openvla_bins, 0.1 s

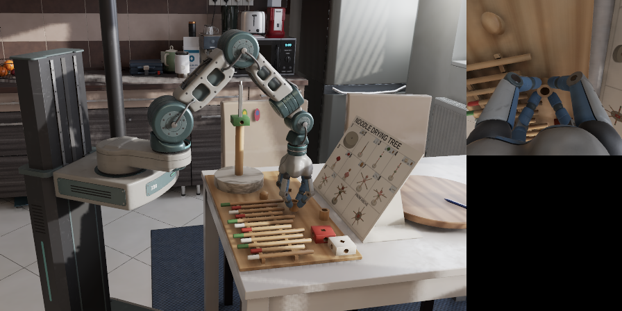R 192 142 1482, -1 94 34, 72 24 -65, 25, tips 0 -20 157, 22 0 157, 0 23 157, -21 0 157. Base. Camera 1439, 1 -94 -34

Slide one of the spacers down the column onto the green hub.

127 114 125 128 128 128 14 128 128 128 128 128 128 128 128 128 128 128 128 128 128 128
